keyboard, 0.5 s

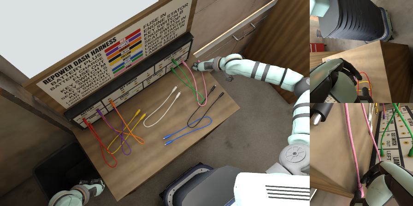R 211 1073 543, -14 80 59, -98 -3 -20, 9, tips 14 24 90, 14 55 92, 5 37 62. L -236 930 3, -38 80 47, -91 -42 -2, 10, tips 14 -23 90, 14 -56 91, 5 -36 63. Base. Camera 1075, 0 95 31, 100 0 0

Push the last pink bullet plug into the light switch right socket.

R> a1 f1 k1 j2 x9 thumb -1 1 -1 index 1 -6 0
